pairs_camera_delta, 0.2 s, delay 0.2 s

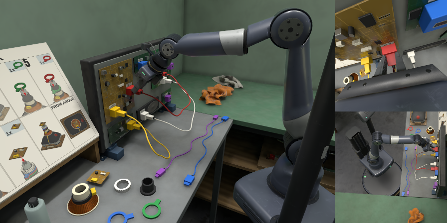R -116 -88 881, -58 56 60, 46 -38 80, 24. Camera 552, 0 -90 -44

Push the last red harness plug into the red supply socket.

position x=+1 y=+0 z=+0 rotation rx=+0.0 ry=-0.4 rz=-0.3 grip=+13
